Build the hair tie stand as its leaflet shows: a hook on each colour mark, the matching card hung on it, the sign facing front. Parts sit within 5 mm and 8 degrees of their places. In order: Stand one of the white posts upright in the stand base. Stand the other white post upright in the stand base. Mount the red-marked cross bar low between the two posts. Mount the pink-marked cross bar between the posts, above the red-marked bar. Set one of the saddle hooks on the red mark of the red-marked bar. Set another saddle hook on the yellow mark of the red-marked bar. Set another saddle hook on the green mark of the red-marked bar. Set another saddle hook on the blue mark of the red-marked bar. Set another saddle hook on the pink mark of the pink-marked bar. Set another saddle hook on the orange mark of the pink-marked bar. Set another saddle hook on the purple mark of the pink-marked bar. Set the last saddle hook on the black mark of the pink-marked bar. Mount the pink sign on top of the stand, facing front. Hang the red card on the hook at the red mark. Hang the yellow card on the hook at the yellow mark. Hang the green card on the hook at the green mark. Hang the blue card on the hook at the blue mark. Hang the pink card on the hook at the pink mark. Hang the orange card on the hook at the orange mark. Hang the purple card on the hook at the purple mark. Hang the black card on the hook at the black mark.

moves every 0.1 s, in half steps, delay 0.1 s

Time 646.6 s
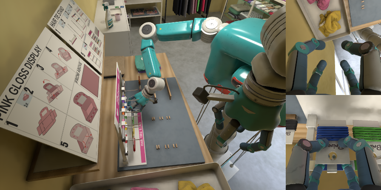C546 R478682396438578489456455422027t500480623i520500624m500520623r480500623e502604464 L543578294500600500444500583042t500528623i528500623m500472623r472500623e610550282

R524456505r496500500
R531450512500500498500
R525456542502500487500
R513466575502502479500
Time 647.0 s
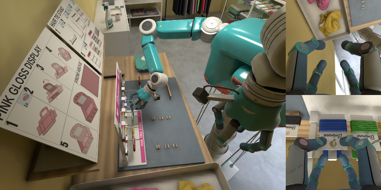C546 R482674397439578489456455422036t500475623i524500623m500524623r476500623e503599467 L543578294500600500444500583042t500528623i528500623m500472623r472500623e610550282

R492478591503502475500
R473486595503502473500e538438574
R460492594503502473500
R454496593503502475500
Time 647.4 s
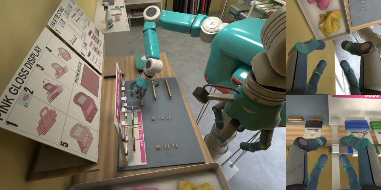C546 R481669415453588491448465422036t500475623i524500623m500525623r476500623e509587483 L543578294500600500444500583042t500528623i528500623m500472623r472500623e610550282

R451500592505502474500
R451502592505502474500
R451504590503500475500
R451506590503500473500
